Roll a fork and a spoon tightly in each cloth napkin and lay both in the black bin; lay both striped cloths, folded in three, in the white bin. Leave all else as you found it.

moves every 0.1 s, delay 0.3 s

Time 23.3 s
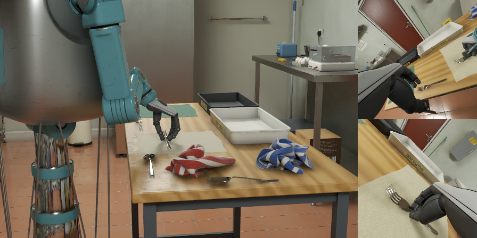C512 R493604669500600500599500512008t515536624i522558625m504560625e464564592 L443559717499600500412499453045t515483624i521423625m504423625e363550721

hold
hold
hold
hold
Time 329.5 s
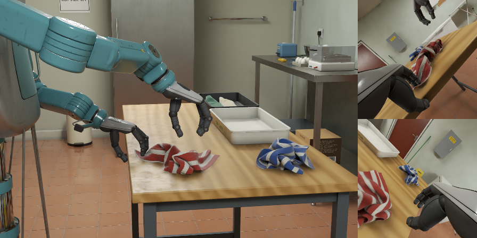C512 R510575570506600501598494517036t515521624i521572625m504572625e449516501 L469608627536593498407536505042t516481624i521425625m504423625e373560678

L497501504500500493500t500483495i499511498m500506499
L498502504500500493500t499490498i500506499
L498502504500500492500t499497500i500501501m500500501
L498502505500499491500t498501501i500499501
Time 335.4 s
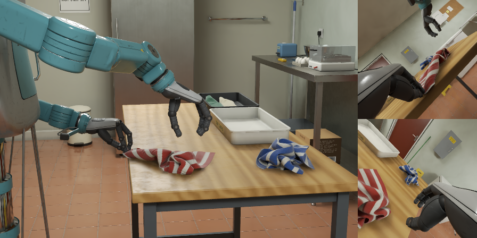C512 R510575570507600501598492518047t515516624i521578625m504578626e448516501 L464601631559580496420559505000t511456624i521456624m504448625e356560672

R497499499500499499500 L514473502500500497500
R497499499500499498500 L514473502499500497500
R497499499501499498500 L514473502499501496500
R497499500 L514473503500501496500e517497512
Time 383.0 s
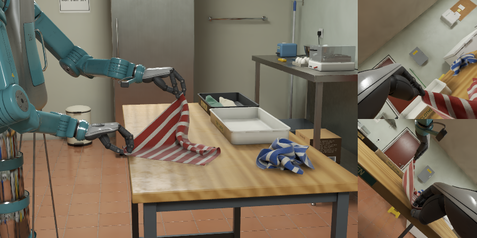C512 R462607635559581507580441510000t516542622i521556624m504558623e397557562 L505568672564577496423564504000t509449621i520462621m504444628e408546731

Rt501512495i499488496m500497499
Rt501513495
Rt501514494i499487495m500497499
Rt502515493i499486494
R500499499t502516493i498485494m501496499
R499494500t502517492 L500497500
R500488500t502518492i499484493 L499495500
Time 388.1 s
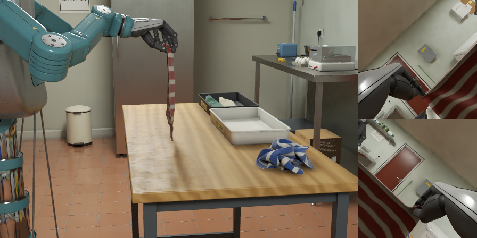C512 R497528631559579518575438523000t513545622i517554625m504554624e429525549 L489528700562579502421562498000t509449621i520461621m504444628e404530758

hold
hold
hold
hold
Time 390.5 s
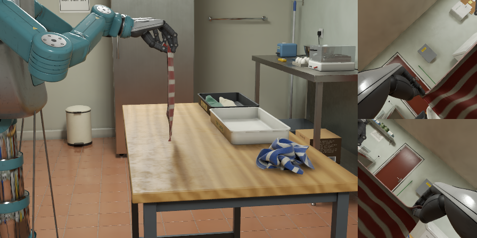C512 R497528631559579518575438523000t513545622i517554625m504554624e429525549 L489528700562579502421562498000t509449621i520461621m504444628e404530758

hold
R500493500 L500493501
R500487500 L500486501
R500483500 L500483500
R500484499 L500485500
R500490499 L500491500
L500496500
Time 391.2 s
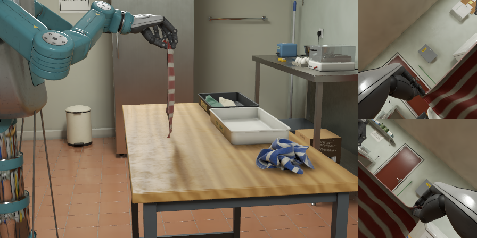C512 R497524631559579518575438523000t513545622i517554625m504554624e430524549 L489524700562579501421562498000t509449621i520461621m504444628e406528758

hold
hold
hold
B503507500
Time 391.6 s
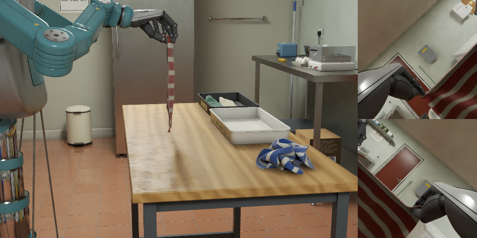C512 R497521631559579518575438523000t513545622i517554625m504554624e431523549 L489521700562579502421562498000t509449621i520461621m504444628e407527758

B510519500
R501500503 B517532500
B522542500
B525548500
B525549500
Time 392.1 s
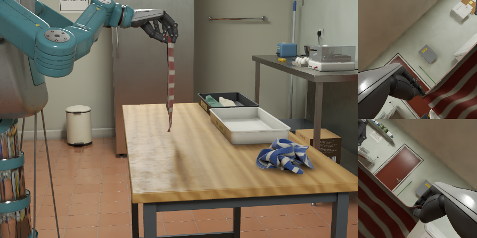C512 R499521635559579518575438522000t513545622i517554625m504554624e434523557 L491521704562578502422562498000t509449621i520461621m504444628e410527766

B522544500
B518535500
B512522500
B506508500
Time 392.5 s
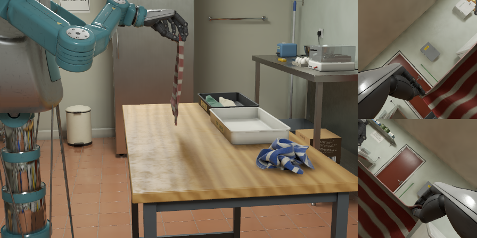C512 R508521658559579518575438523000t513545622i517554625m504554624e442523579 L500521727562579502421562498000t509449621i520461621m504444628e418527787

B510500500
B524498500
B540499500
B549500500
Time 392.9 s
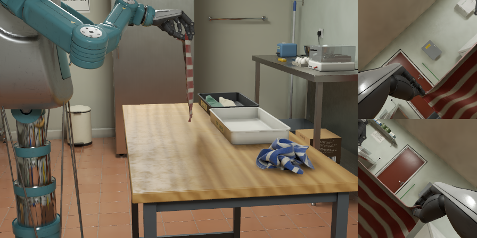C512 R511521667559579517575438523000t513545622i517554625m504554624e446523585 L503521736562579501421562497000t509449621i520461621m504444628e422527794

B551500500
B545500500
B532500500
B514500500
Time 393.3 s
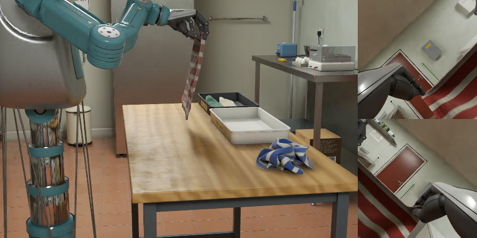C512 R529522668559579518576439523000t513545622i517554625m504554624e465523587 L521522737562579502421562497000t509449621i520461621m504444628e441527796

hold
hold
hold
hold
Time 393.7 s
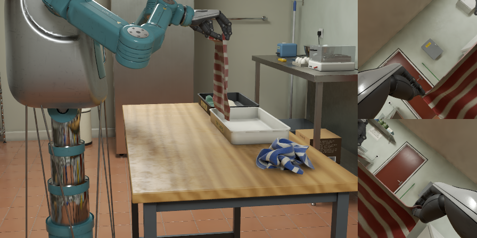C512 R542522670559579518576439523000t513545622i517554625m504554624e474523588 L534522739561579502421561498000t509449621i520461621m504444628e450527797

hold
hold
hold
hold
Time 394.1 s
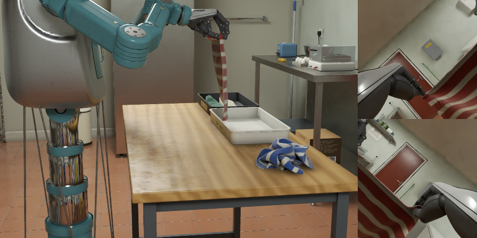C512 R540522669559579518575438523000t513545622i517554625m504554624e474523588 L532522738562579502421562498000t509449621i520461621m504444628e450527797

hold
hold
hold
hold
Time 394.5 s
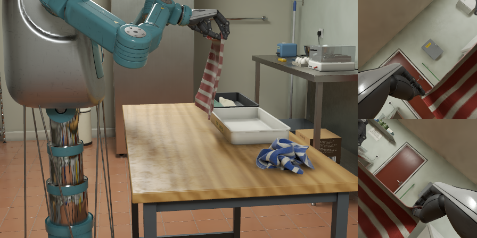C512 R540521669559579518575438523000t513545622i517554625m504554624e474523588 L532521738562579502421562498000t509449621i520461621m504444628e450527797

hold
hold
hold
hold
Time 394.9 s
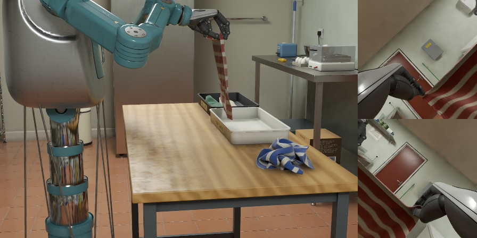C512 R540521669559579518575438523000t513545622i517554625m504554624e474523588 L532521738562579502421562498000t509449621i520461621m504444628e450527797

hold
L500500500
hold
hold
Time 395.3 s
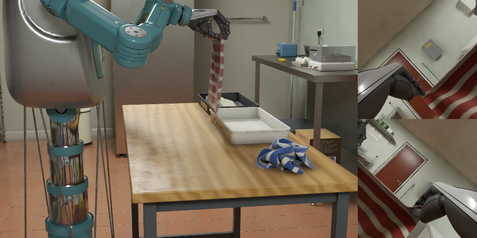C512 R540521669559579518575438523000t513545622i517554625m504554624e474523588 L532521738562579502421562498000t509449621i520461621m504444628e450527797

hold
hold
hold
hold
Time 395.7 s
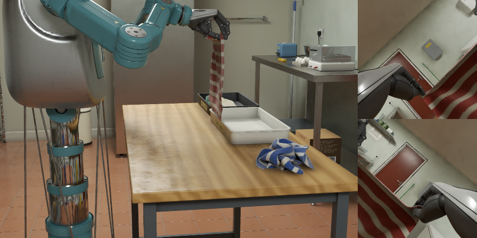C512 R540521669559579518575438523000t513545622i517554625m504554624e474523588 L532521738562579502421562498000t509449621i520461621m504444628e450527797

hold
hold
hold
hold
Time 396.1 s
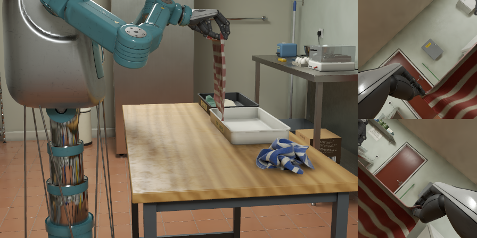C512 R540521669559579518575438523000t513545622i517554625m504554624e474523588 L532521738562579502421562498000t509449621i520461621m504444628e450527797

hold
hold
hold
hold
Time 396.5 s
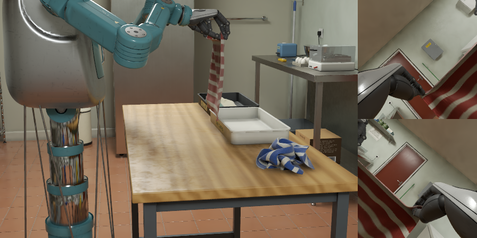C512 R540521669559579518575438523000t513545622i517554625m504554624e474523588 L532521738562579502421562498000t509449621i520461621m504444628e450527797

hold
hold
hold
hold
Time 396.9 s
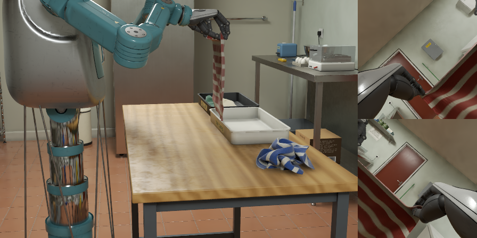C512 R540521669559579518575438523000t513545622i517554625m504554624e474523588 L532521738562579502421562498000t509449621i520461621m504444628e450527797

hold
hold
hold
hold
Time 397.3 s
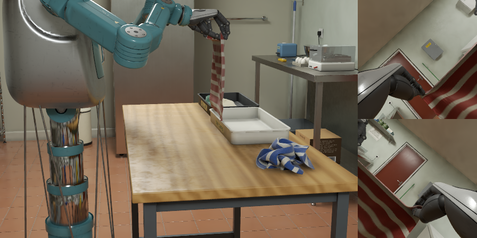C512 R540521669559579518575438523000t513545622i517554625m504554624e474523588 L532521738562579502421562498000t509449621i520461621m504444628e450527797

R508500501 L508500501
R516500502 L516500502
R520501502500500501500 L520500503500500501500
R521501502 L521501503
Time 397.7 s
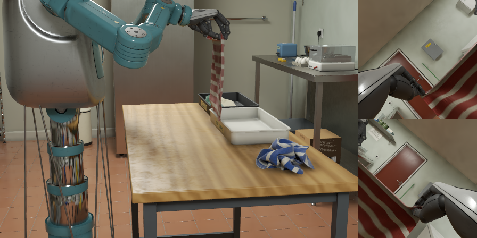C512 R540521669559579518575438523000t513545622i517554625m504554624e474523588 L532521738562579502421562498000t509449621i520461621m504444628e450527796

R521500502 L521501502
R522501502 L522501502
R523502502500500501500 L522502503500500501500
R523502502 L523502503
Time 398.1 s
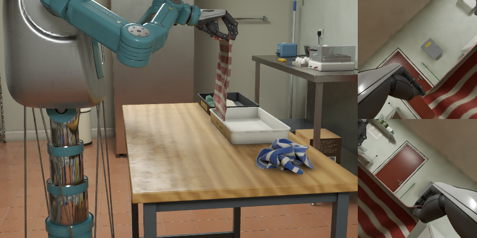C512 R548522670558579518576439523000t513545622i517554625m504554624e477522591 L541522739561579502421561498000t509449621i520461621m504444628e453526794

R523503502 L523503503
R522504503e507495509 L523504503e509495494
R523505502500500501500 L522505503500500501500
R523504502 L522505503
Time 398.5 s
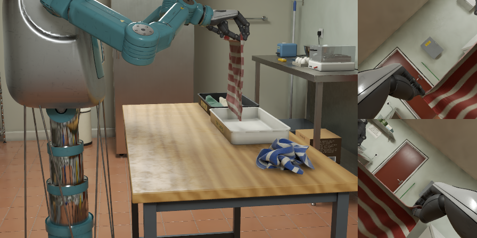C512 R558523671557580518577440523000t513545622i517554625m504554624e479521595 L550522740560580502420560497000t509449621i520461621m504444628e457525790

R522506502 L522506503
R520506502 L521507502
R519507502 L519507503500500501500
R519508502499500501500 L518507502
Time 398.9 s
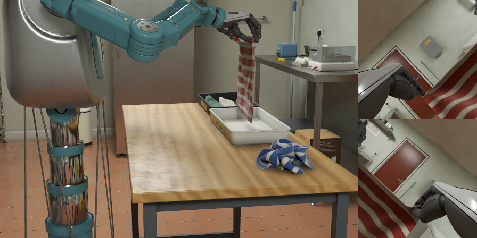C512 R568525672557581518577441523000t513545622i517554625m504554624e482519600 L560525741559581502419559497000t509449621i520461621m504444628e461523787

R518509502 L517508502
R516508502 L516509502
R514508501 L514509502
R512508501 L512509502500500500500
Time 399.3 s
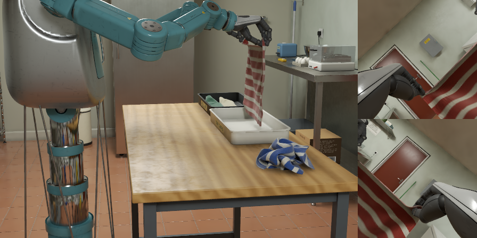C512 R576528673556581517578442523000t513545622i517554625m504554624e485519604 L568528742558581502419558497000t509449621i520461621m504444628e464522783

R511508501 L511508502
R509508501500500501500 L509507502500500501500
R507506501 L507506501
R505505500 L505505501
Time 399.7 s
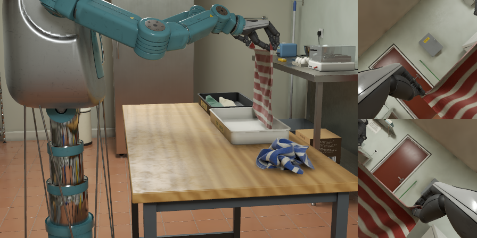C512 R582532674556581517578442523000t513545622i517554625m504554624e486519608 L574532743558581502419558497000t509449621i520461621m504444628e466522780

R504504500 L504504501
L502503500
R501501500 L501501500
hold
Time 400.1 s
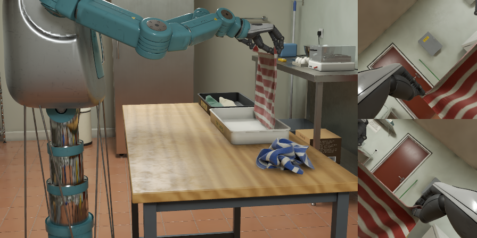C512 R585534674555582517578443523000t513545622i517554625m504554624e487519610 L577534743557582502418557497000t509449621i520461621m504444628e467522778

hold
hold
hold
hold
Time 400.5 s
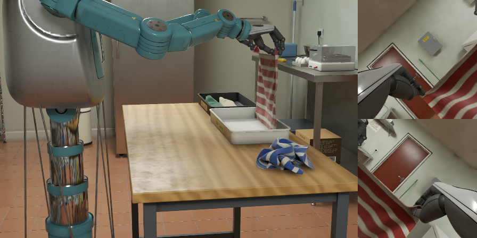C512 R585535674555582517578443523000t513545622i517554625m504554624e487519611 L577534743558582502418558497000t509449621i520461621m504444628e467522778

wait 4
R502502500500499500500 L500502501500499500500
R504503501 L500504501500498500500
R505504501500498500500 L500505501500498500500
R505505501500498500500 L500504501500498500500
R505505501500498500500 L499504501500498500500
R505504501500498500500 L499504500500498500500
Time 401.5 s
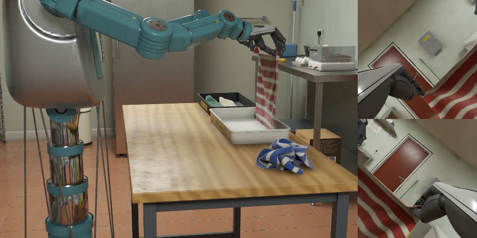C512 R586536674554582518578443525000t513545622i517554625m504554624e487519611 L577536743558582503418558495000t509449621i520461621m504444628e467523777

R505504501500498500500 L500505500500498500500
R504504501500498500500 L499505501500498500500e500500500
R499505500 L496506500
R494506500 L494506500
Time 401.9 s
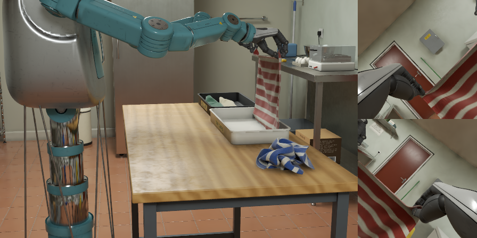C512 R589538675554582520577442527000t513545622i517554625m504554624e488518613 L577538743558582504419558493000t509449621i520461621m504444628e467524776

R492507499 L492507499500500501500
R492507498 L492506500
R492507498500500501500 L492506500
R491507498 L492507500500501501500
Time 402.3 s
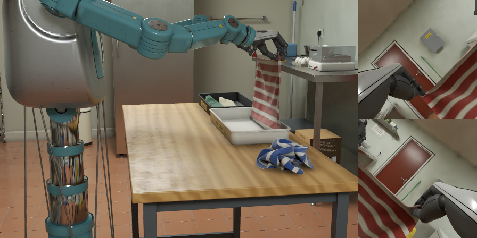C512 R587540675554582521577443528000t513545622i517554625m504554624e487520612 L575540743557582505419557492000t509449621i520461621m504444628e465526777

R491506499499501501500 L493506499
R491507499 L492507499
R491509499e496504494 L492509499500500501500
R490510498 L492510499
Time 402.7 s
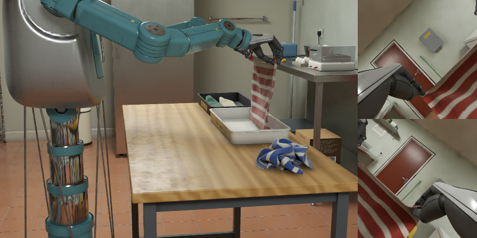C512 R583543675553582520578443528000t513545622i517554625m504554624e485522610 L571543743556582504418557493000t509449621i520461621m504444628e463528779

R489511498500501501500 L491510499500501501500
R489511498 L490512499
R489511499500501501500 L490512499
R488512498 L490512499500501501500
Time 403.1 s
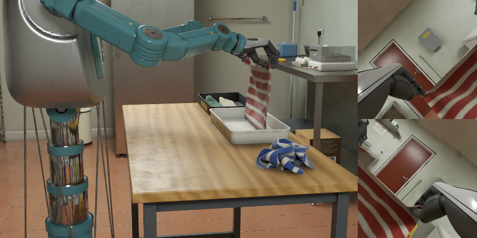C512 R579547674552583519578444527000t513545622i517554625m504554624e482525607 L568547742556583504417556493000t509449621i520461621m504444628e460530780

R488512498500501501500 L491511500
R488512498 L490512499500501501500
R488512499500501501500 L490512499499501501500
R488511499 L491511499
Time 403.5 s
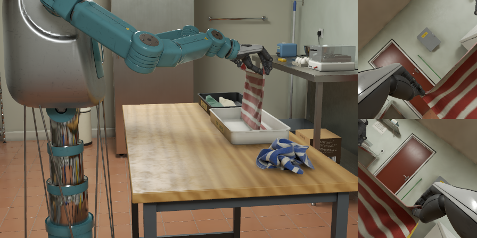C512 R574552673552583519579445526000t513545622i517554625m504554624e479529605 L564552742555584503417555494000t509449621i520461621m504444628e457533781

R489511498499501500500 L492511499500501500500
R489511498 L491511499
R490510499500501501500 L491510499500501501500
R491509499500501501500 L492509500500501501500e495501506
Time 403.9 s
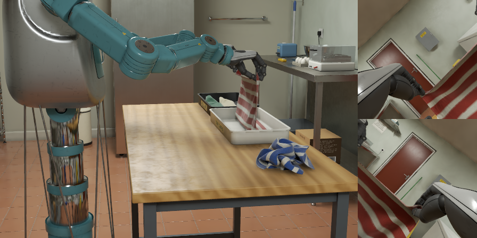C512 R569557673551584518580446525000t513545622i517554625m504554624e476533604 L560557742554584502416554495000t509449621i520461621m504444628e454536783

R492508498 L493508499500501501500
R492508498500501500500 L494507499
R494506498 L495507500
R495505500 L496506500
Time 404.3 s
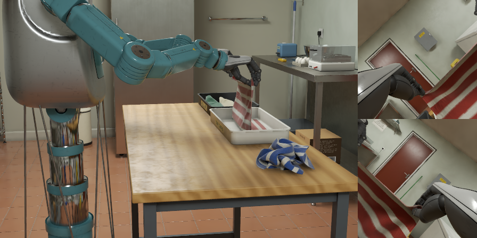C512 R565561673551584517581446524000t513545622i517554625m504554624e473536602 L556561741554584501416554496000t509449621i520461621m504444628e451537784

R497503500 L497503500500501500500
R499502500500500501500 L499501500
hold
hold
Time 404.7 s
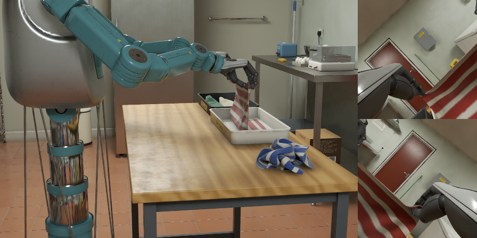C512 R563563672551584517581446524000t513545622i517554625m504554624e471538602 L554563741554584501416554497000t509449621i520461621m504444628e450539785

hold
hold
R503503500500501500500 L505503501500501501500
R506507500499502500500 L510507502
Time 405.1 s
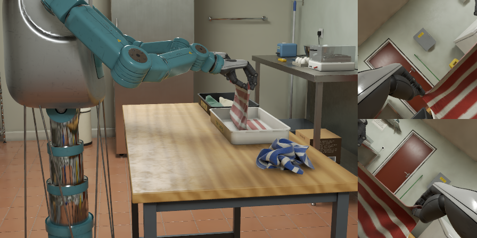C512 R563563672550585517581447524000t513545622i517554625m504554624e471537602 L554563741554584501416554497000t509449621i520461621m504444628e450539785

R508509501499502501500 L513509502500501501500
R509509501500502501500 L513509502500502501500
R509508501 L513508502
R508508501500502500500e504499507 L513508502500502500500
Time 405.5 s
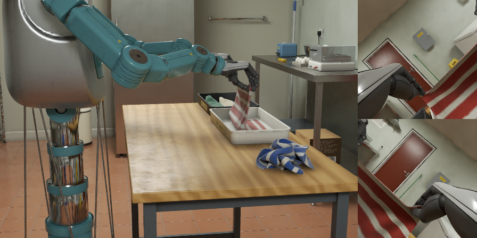C512 R565565672550585516582447522000t513545622i517554625m504554624e472538604 L558565741553585500415553498000t509449621i520461621m504444628e452538783

R508508501 L512509502500502500500
R509509501500502501500m500494497 L512509501500502501500
R510510501 L512509501
R511510501500501501500 L512510501
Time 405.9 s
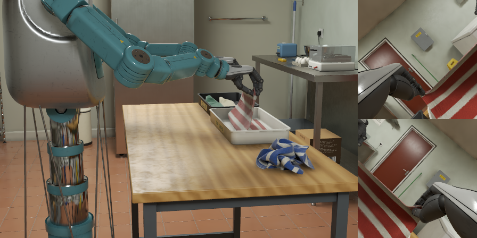C512 R568569673550585515583448520000t513545622i517554625m504554624e473538608 L563569742552585498415552500000t509449621i520461621m504444628e455537780

R512511500 L513511501500500501500
R512511500500500501500 L513511502
R513511500 L513512501500501501500
R513512501499500501500 L513512501500501502500
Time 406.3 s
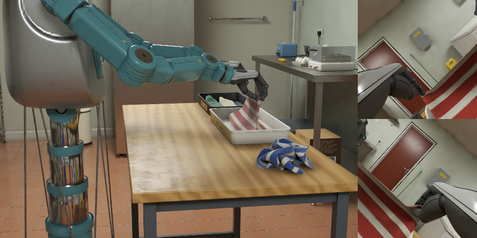C512 R573574673549586514584449519000t513545622i517554625m504554624e475538613 L569573742551586498414551501000t509449621i520461621m504444628e458536776

R512512501499501502500 L514511502
R512511501 L513512501500500501500
R512511500 L512511501500500501500
R511510500500500501500 L512511501
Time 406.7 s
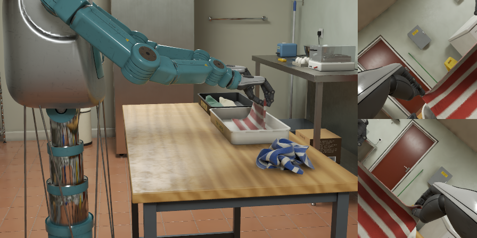C512 R578579673548587513585451519000t513545622i517554625m504554624e478537618 L574578743549587497413549502000t509449621i520461621m504444628e463534770

R510509500 L512510501500500501500
R509509501500501501500 L510508501
R508507500 L507506501
R506506500 L504505501500500501500
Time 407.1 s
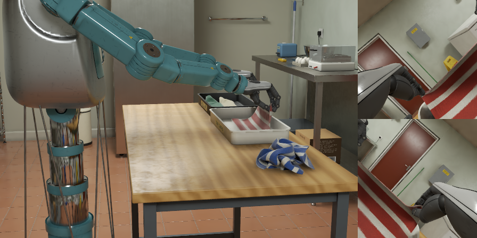C512 R583583674546588513586452519000t513545622i517554625m504554624e480534625 L579583743548588497412548502000t509449621i520461621m504444628e468530760

hold
R501501500
hold
hold
